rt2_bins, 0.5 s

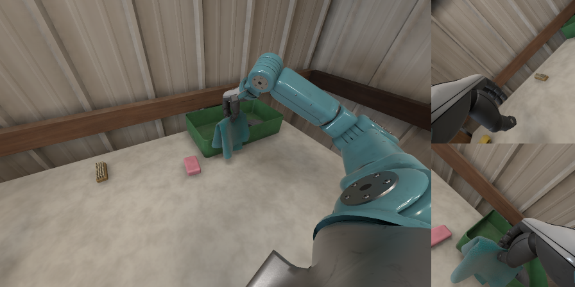R 506 -440 191, 7 -2 -100, 96 -25 7, 4, tips 9 40 123, 21 57 125, 5 62 126. L 563 240 194, 35 -12 -93, -87 32 -37, 39, tips 15 -20 124, 21 -74 125, 4 -74 125. Base. Head -42 40. Camera 158 -57 506, 57 -51 -64, -67 -74 0

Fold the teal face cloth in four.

0 149 121 117 127 127 126 255 128 128 128 128 128 128 128 128 128 128 128 128 128 128 128 151 128 128 128 128 128 128 128 128 128 128 128 128 128 128
